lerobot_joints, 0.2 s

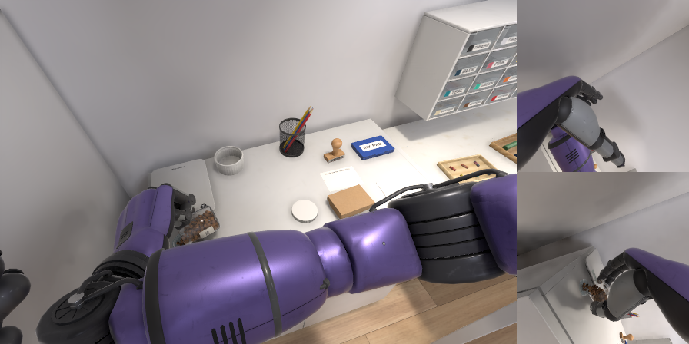R joints 36 9 -51 77 -30 -106 56, 798 -327 53, -9 -61 -79, 84 -48 27, 59, tips 27 38 218, 42 121 219, 11 123 219, -18 75 98, -39 73 89. L joints 7 19 -34 129 43 -26 78, 561 -83 460, -3 -99 14, -100 3 0, 168, tips 26 18 216, 37 -182 218, 7 -183 219, -22 -184 213, -49 -181 180. Torso joints 617. Camera 463 -130 595, 37 -58 -73, -88 -48 -6
{"right_j1.pos": 36.3, "right_j2.pos": 9.4, "right_j3.pos": -51.2, "right_j4.pos": 77.2, "right_j5.pos": -30.1, "right_j6.pos": -106.4, "right_j7.pos": 55.6, "right_grip.pos": 35, "right_thumb_x.pos": 26.9, "right_thumb_y.pos": 37.6, "right_thumb_z.pos": 217.7, "right_index_x.pos": 41.7, "right_index_y.pos": 121.5, "right_index_z.pos": 219.1, "right_middle_x.pos": 11.3, "right_middle_y.pos": 123.3, "right_middle_z.pos": 219.1, "right_ring_x.pos": -17.8, "right_ring_y.pos": 75.4, "right_ring_z.pos": 98.2, "right_little_x.pos": -38.7, "right_little_y.pos": 72.9, "right_little_z.pos": 89.2, "left_j1.pos": 7.3, "left_j2.pos": 19.3, "left_j3.pos": -33.8, "left_j4.pos": 129.0, "left_j5.pos": 42.5, "left_j6.pos": -25.8, "left_j7.pos": 78.1, "left_grip.pos": 100, "left_thumb_x.pos": 26.2, "left_thumb_y.pos": 18.5, "left_thumb_z.pos": 216.2, "left_index_x.pos": 36.9, "left_index_y.pos": -182.4, "left_index_z.pos": 218.3, "left_middle_x.pos": 7.0, "left_middle_y.pos": -183.0, "left_middle_z.pos": 219.2, "left_ring_x.pos": -21.9, "left_ring_y.pos": -184.0, "left_ring_z.pos": 212.8, "left_little_x.pos": -49.1, "left_little_y.pos": -180.8, "left_little_z.pos": 180.0, "t1.pos": 617.4}

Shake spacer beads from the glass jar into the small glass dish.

{"right_j1.pos": 36.3, "right_j2.pos": 9.3, "right_j3.pos": -51.2, "right_j4.pos": 77.2, "right_j5.pos": -30.2, "right_j6.pos": -106.5, "right_j7.pos": 55.5, "right_grip.pos": 26, "right_thumb_x.pos": 28.1, "right_thumb_y.pos": 64.7, "right_thumb_z.pos": 211.8, "right_index_x.pos": 39.5, "right_index_y.pos": 108.2, "right_index_z.pos": 216.1, "right_middle_x.pos": 10.1, "right_middle_y.pos": 112.2, "right_middle_z.pos": 215.4, "right_ring_x.pos": -18.1, "right_ring_y.pos": 76.0, "right_ring_z.pos": 97.8, "right_little_x.pos": -37.8, "right_little_y.pos": 72.8, "right_little_z.pos": 89.2, "left_j1.pos": 7.3, "left_j2.pos": 19.3, "left_j3.pos": -33.8, "left_j4.pos": 129.1, "left_j5.pos": 42.5, "left_j6.pos": -25.8, "left_j7.pos": 78.1, "left_grip.pos": 100, "left_thumb_x.pos": 26.2, "left_thumb_y.pos": 18.5, "left_thumb_z.pos": 216.2, "left_index_x.pos": 36.9, "left_index_y.pos": -182.3, "left_index_z.pos": 218.3, "left_middle_x.pos": 7.0, "left_middle_y.pos": -182.9, "left_middle_z.pos": 219.3, "left_ring_x.pos": -21.9, "left_ring_y.pos": -184.0, "left_ring_z.pos": 212.8, "left_little_x.pos": -49.1, "left_little_y.pos": -180.7, "left_little_z.pos": 180.0, "t1.pos": 617.5}
